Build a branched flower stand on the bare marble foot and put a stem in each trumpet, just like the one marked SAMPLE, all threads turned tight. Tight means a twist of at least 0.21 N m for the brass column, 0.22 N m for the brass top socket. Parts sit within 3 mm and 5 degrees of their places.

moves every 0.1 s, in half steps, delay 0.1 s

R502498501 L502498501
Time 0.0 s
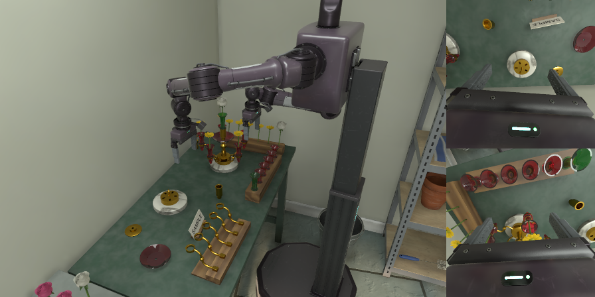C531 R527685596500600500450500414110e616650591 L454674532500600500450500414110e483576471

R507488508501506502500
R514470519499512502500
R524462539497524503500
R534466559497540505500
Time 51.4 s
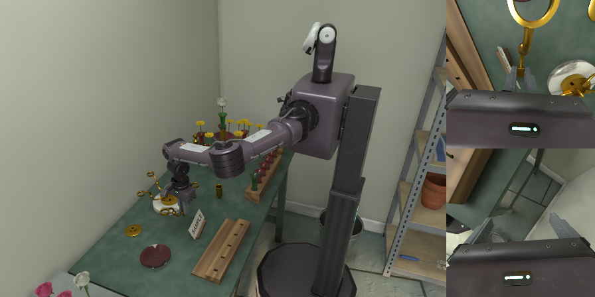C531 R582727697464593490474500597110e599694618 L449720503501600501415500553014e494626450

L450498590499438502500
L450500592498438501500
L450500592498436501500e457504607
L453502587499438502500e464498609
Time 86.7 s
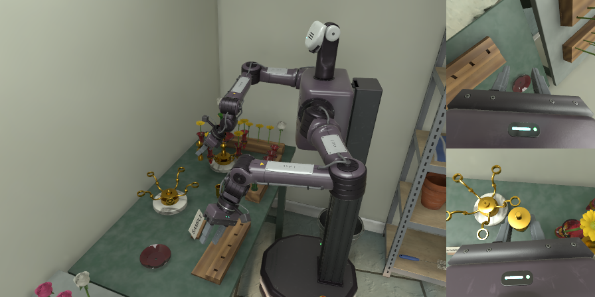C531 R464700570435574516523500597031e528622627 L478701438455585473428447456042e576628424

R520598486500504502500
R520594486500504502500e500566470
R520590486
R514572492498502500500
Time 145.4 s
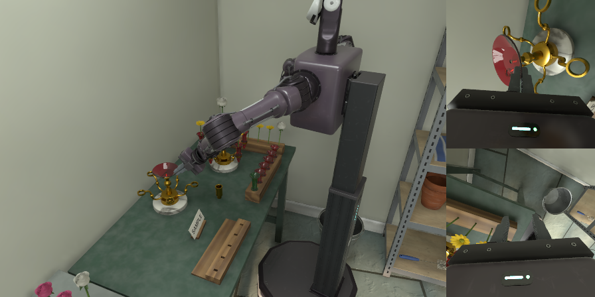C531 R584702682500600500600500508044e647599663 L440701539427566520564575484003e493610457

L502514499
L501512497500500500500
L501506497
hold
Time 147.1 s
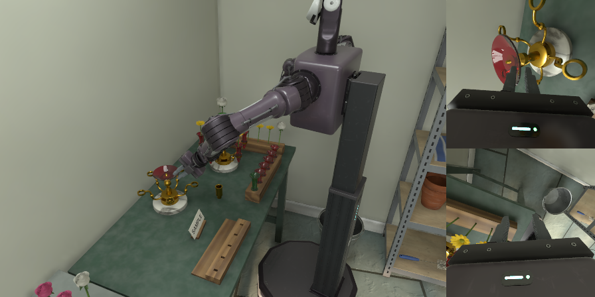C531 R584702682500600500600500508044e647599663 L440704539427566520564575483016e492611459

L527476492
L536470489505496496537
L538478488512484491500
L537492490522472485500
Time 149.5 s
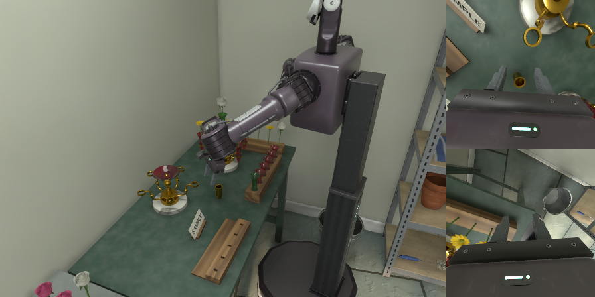C531 R584702682500600500600500508044e647599663 L477715543477597505444483581053e490623469

L521512516507438485500
L522514518507438485500
L520512518504440483500
L520512518503440484500
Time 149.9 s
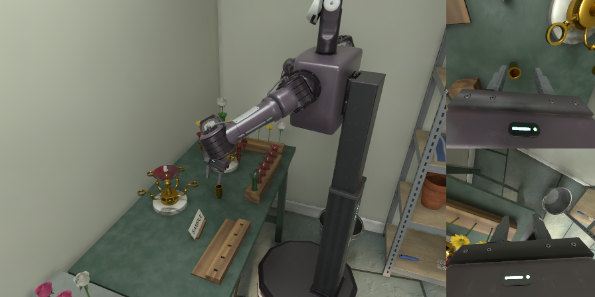C531 R584702682500600500600500508044e647599663 L481718548488599501412489546053e489628476

L520512518503438484500e492508535
L519518516501444487500e490502531
L514526514503458490500
L509532507502474493500
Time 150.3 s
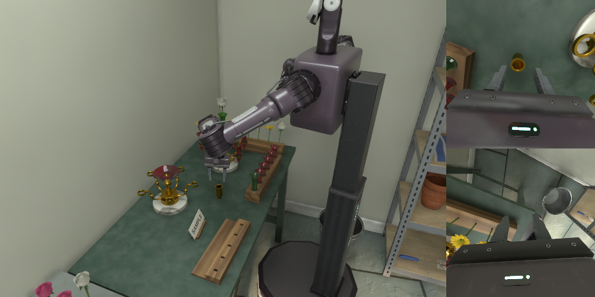C531 R584702682500600500600500508044e647599663 L485721552498600499400498509053e488630481

L504532500501488497500
L502526499500496500500
hold
hold
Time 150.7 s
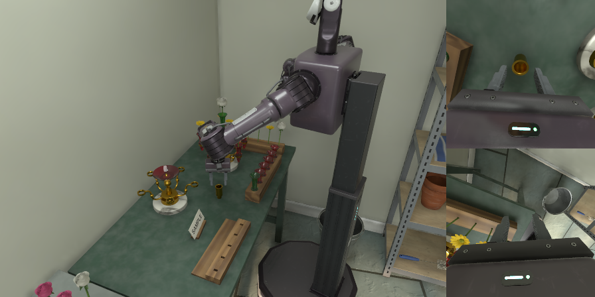C531 R584702682500600500600500508044e647599663 L486728553500600499400500500053e489633483

L500498496
hold
L501510497
L501528497
L500540496
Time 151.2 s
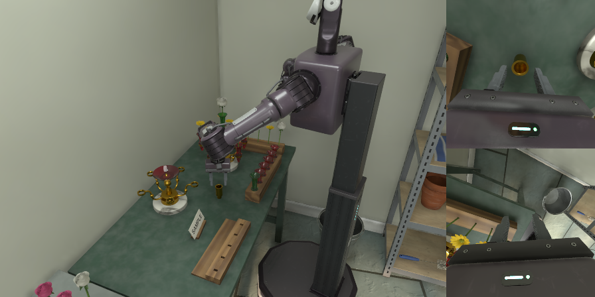C531 R584702682500600500600500508044e647599663 L486728552500600499400500500053e489633483

L501544497
L502542499502500499500
L501538497
L501524497
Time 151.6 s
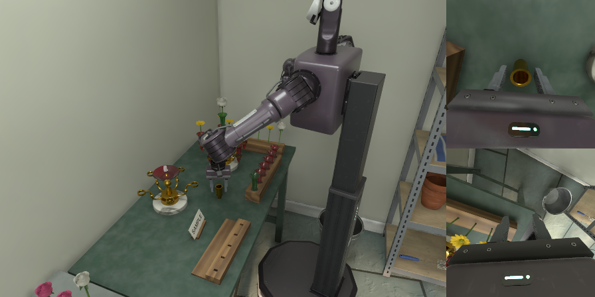C531 R584702682500600500600500508044e647599663 L486739552500600500400500500053e491638485

L501510497
hold
hold
L501498497500500500472
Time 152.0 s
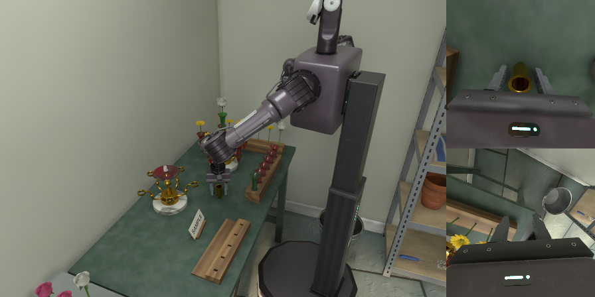C531 R584702682500600500600500508044e647599663 L486741552500600500400500500053e491638486

hold
hold
hold
hold
hold
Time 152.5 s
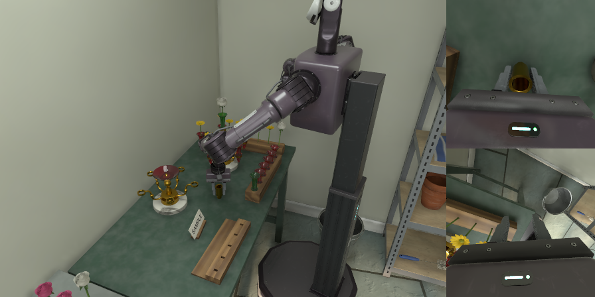C531 R584702682500600500600500508044e647599663 L486741552500600500400500500034e491638486

hold
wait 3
L497476497500496500500
L490452495500492500500
L472432493500482500500
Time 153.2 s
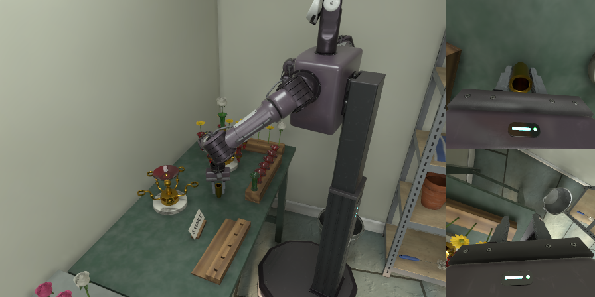C531 R584702682500600500600500508044e647599663 L485738552500600500400500498034e491638485

L455420489500472500500
L447412490500466500500e481460490
L445410489500462500500e475444496
L438410489500460500500e474436499
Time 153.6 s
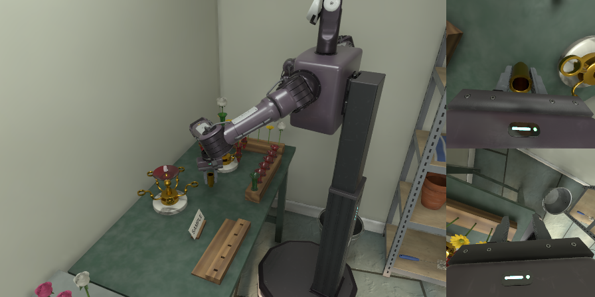C531 R584702682500600500600500508044e647599663 L475720550500600500403500476034e488631481

L436416488500458500500e475428501
L430422485500452500500e477428507
L423426484500450500500e483438511
L421428483500448500500e485440516
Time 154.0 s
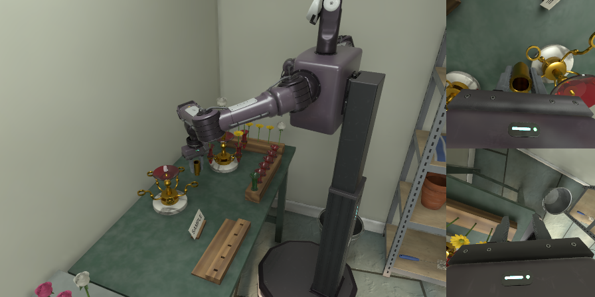C531 R584702682500600500600500508044e647599663 L457700547500600500420500440034e482612481

L419434483500446500500e487440522
Re494504502 L411452484500442500500e489450534
L406472484500438500500e488460547
L417492484499446503500e489474551
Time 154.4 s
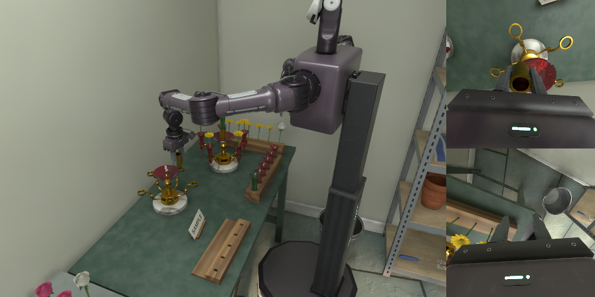C531 R584702682500600500600500508044e647599663 L440691544501600500449500414034e480603485

Re493498503 L438506487499458503500e493484550
L467520491501476502500e494494536
Re493500503 L488526496501492502500
L499518496
